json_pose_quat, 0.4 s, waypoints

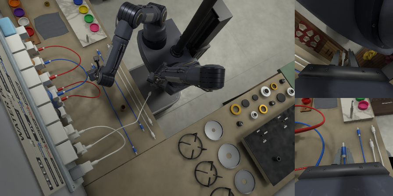R 496 -93 940, -1 -65 -76, -100 1 0, 13. L 215 134 890, -6 -4 -100, -57 82 0, 26. Base. Camera 661 384 2087, -29 -16 -94, -86 48 18
{"right": {"position": [0.496, -0.093, 0.940], "rotation": [0.244, 0.661, -0.667, 0.242], "gripper": 0.013}, "left": {"position": [0.215, 0.134, 0.890], "rotation": [0.034, 0.299, -0.954, 0.012], "gripper": 0.026}, "base": [0.000, 0.000, 0.000]}

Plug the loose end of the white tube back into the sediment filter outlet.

{"right": {"position": [0.497, -0.093, 0.940], "gripper": 0.000}, "left": {"position": [0.247, 0.158, 0.834], "rotation": [0.025, 0.299, -0.954, 0.007]}}
